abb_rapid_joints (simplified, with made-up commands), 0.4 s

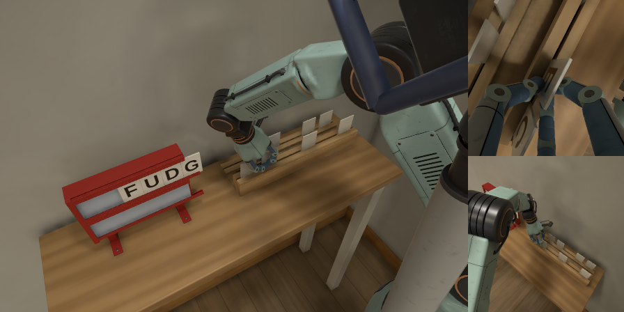R joints -40 31 93 -31 65 -137, 426 235 82, 10 -42 -90, -97 -24 0, 2, tips 0 -10 147, 6 5 146, -7 5 146. Torso joints 283. Base. Camera -154 444 765, 67 -14 -73, -25 -97 -5
MoveAbsJ [-39.7,31.3,93.4,-30.5,65.0,-137.0], v10, fine, tool0;
g_MoveTo 2.0;
Set_thumb [0.0,-10.3,146.8];
Set_index [6.5,5.0,146.1];
Set_middle [-6.9,5.2,145.9];
Set_torso [282.5];
Set_base [0.0,0.0,0.0];

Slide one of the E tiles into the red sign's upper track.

MoveAbsJ [-39.8,28.0,92.7,-29.7,68.0,-137.2], v100, fine, tool0;
g_MoveTo 3.3;
Set_thumb [0.0,6.3,138.0];
Set_index [-10.2,-5.9,134.5];
Set_middle [10.0,-6.3,134.5];
Set_base [0.0,0.1,0.0];
